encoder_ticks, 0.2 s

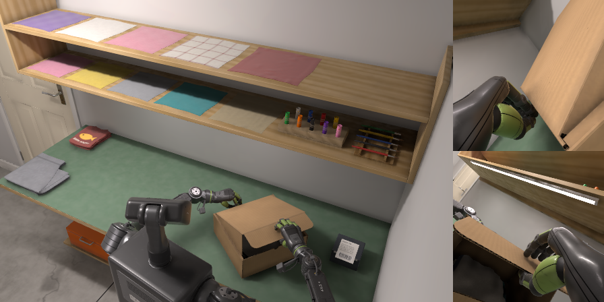R joints 62 70 -73 111 -13 15 90, 504 -158 231, 42 60 -68, 40 55 73, 25, tips 17 35 121, 21 71 124, 4 77 124, -12 80 122, -27 82 109. L joints 43 27 -32 62 108 -41 -71, 660 140 90, 41 -51 -76, -50 57 -65, 0, tips 12 -40 123, 22 -47 125, 4 -50 125, -12 -51 122, -28 -53 109. Torso joints 437. Base. Camera -474 -598 1384, 66 47 -58, 58 -81 0
2755,2847,1216,3308,1897,2216,3073,25,17,35,121,21,71,124,4,77,124,-12,80,122,-27,82,109,2533,2355,1687,2750,3277,1582,1241,0,12,-40,123,22,-47,125,4,-50,125,-12,-51,122,-28,-53,109,437,0,0,2048

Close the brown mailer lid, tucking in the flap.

2901,2848,1097,3317,1832,2200,3190,53,15,9,124,21,77,125,4,78,125,-12,78,122,-28,80,109,2532,2354,1687,2750,3277,1582,1242,0,13,-44,122,23,-51,126,4,-49,124,-12,-52,122,-28,-54,109,436,0,0,2048
